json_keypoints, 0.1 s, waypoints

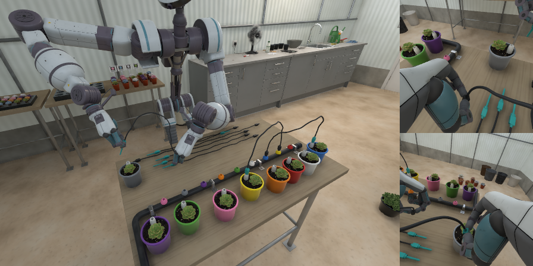R 423 -440 177, 7 33 -94, 99 -11 3, 0, tips 24 43 133, 27 72 136, 9 56 78. L 513 -227 77, -41 -15 -90, -68 71 19, 0, tips 23 -44 133, 27 -73 136, 9 -56 79. Base. Camera 1145 -427 637, -75 37 -54, 46 89 -3
{"right": {"points": [414.5, -479.8, 290.4, 412.6, -439.0, 177.1, 432.5, -441.1, 177.8], "thumb": [23.6, 43.5, 132.7], "index": [27.4, 71.7, 135.6], "middle": [8.8, 55.6, 78.1]}, "left": {"points": [561.7, -209.7, 185.4, 506.3, -220.4, 79.0, 519.9, -234.5, 75.2], "thumb": [23.4, -44.4, 132.7], "index": [26.7, -72.6, 136.0], "middle": [8.9, -55.9, 78.6]}, "base": [0.0, 0.0, 0.000]}

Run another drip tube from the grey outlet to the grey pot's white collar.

{"right": {"points": [419.4, -498.2, 287.2, 418.7, -442.1, 180.6, 439.4, -444.7, 181.1], "thumb": [28.6, 66.4, 119.7], "index": [32.4, 49.7, 120.6], "middle": [8.8, 55.7, 78.1]}, "left": {"points": [624.5, -219.8, 189.1, 564.4, -238.4, 86.4, 577.9, -253.9, 83.4], "thumb": [28.6, -69.3, 118.4], "index": [32.4, -47.4, 118.5], "middle": [9.1, -56.3, 78.1]}, "base": [0.1, -0.3, 0.000]}
